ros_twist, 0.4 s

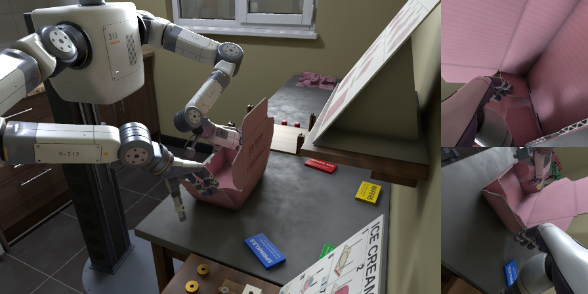R 462 -301 125, 42 -13 -90, 17 98 -6, 96, tips 15 -8 124, 21 102 125, 4 103 126, -12 102 122, -28 101 104. L 456 67 60, 4 57 -82, -100 -3 -7, 96, tips 14 12 122, 23 -110 121, 3 -109 123, -13 -106 121, -28 -104 103. Base. Camera 713 -860 602, -27 84 -47, 95 30 -2

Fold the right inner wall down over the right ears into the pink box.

right_twist: {linear: {x: 0.026, y: 0.092, z: 0.007}, angular: {x: 0.27, y: -0.11, z: -0.02}}
right_gripper: {position: 0.077}
right_thumb: {thumb_x: 0.000, thumb_y: 0.025, thumb_z: 0.004}
right_index: {index_x: 0.000, index_y: -0.014, index_z: 0.001}
right_middle: {middle_x: -0.003, middle_y: -0.011, middle_z: 0.001}
right_ring: {ring_x: 0.000, ring_y: -0.011, ring_z: 0.000}
right_little: {little_x: -0.002, little_y: -0.009, little_z: 0.003}
left_twist: {linear: {x: 0.000, y: 0.000, z: 0.000}, angular: {x: 0.00, y: 0.00, z: 0.00}}
left_gripper: {position: 0.096}
left_thumb: {thumb_x: 0.000, thumb_y: 0.006, thumb_z: -0.001}
left_index: {index_x: 0.000, index_y: 0.000, index_z: 0.000}
left_middle: {middle_x: 0.000, middle_y: 0.000, middle_z: 0.000}
left_ring: {ring_x: 0.000, ring_y: 0.004, ring_z: 0.000}
left_little: {little_x: 0.000, little_y: 0.001, little_z: 0.003}
cmd_vel: {linear: {x: 0.000, y: 0.000}, angular: {z: 0.000}}
